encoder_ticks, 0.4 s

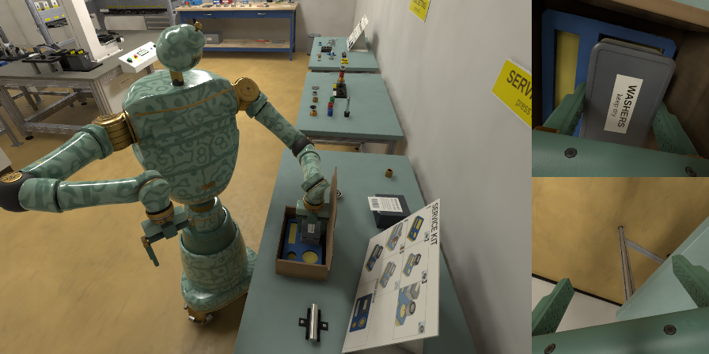R joints 103 55 -102 126 105 -94 101, 425 -220 191, 22 0 -98, 0 100 0, 110. L joints 49 30 -44 88 94 -127 38, 507 223 57, 0 -1 -100, 70 72 0, 67. Torso joints 356. Base. Camera 1002 -275 853, -66 42 -62, 56 83 -4
3215,2673,886,3485,3243,983,3200,110,2603,2387,1545,3049,3117,605,2477,67,356,0,0,2048

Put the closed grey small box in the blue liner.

3215,2673,886,3486,3243,983,3200,110,2588,2377,1561,3042,3098,604,2465,57,356,0,0,2048
